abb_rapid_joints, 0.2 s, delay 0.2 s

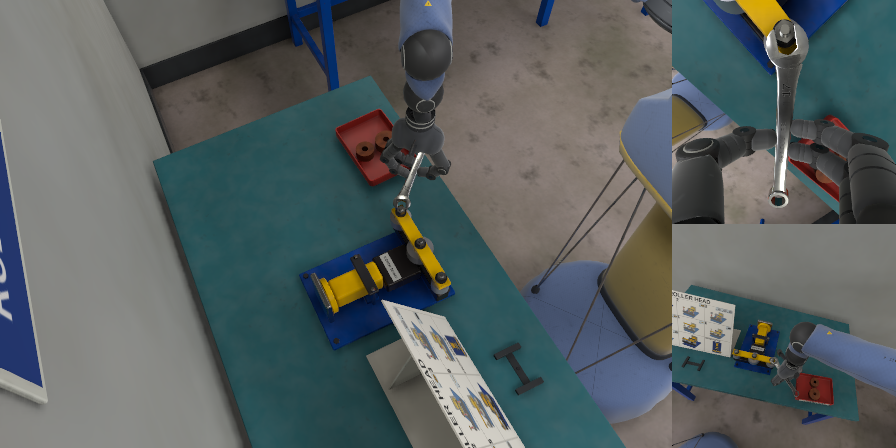R joints 117 55 -129 133 -69 -2 -156, 557 -330 113, 3 -2 -100, 74 -67 3, 12, tips 0 -19 158, 15 16 160, -15 15 160. Torso joints 751. Base. Camera 909 352 1182, -11 -50 -86, -93 35 -8
MoveAbsJ [117.3,55.4,-129.1,132.6,-68.9,-1.5,-155.6], vmax, fine, tool0;
g_MoveTo 12.3;
Set_thumb [0.0,-19.2,158.4];
Set_index [15.2,15.8,159.8];
Set_middle [-15.2,15.3,159.7];
Set_torso [750.6];
Set_base [0.0,0.0,0.0];

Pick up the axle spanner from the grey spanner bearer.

MoveAbsJ [116.9,55.1,-128.7,132.8,-68.9,-1.6,-152.2], vmax, fine, tool0;
g_MoveTo 0.0;
Set_thumb [0.0,-10.4,154.2];
Set_index [15.2,7.6,155.8];
Set_middle [-15.2,8.5,156.3];
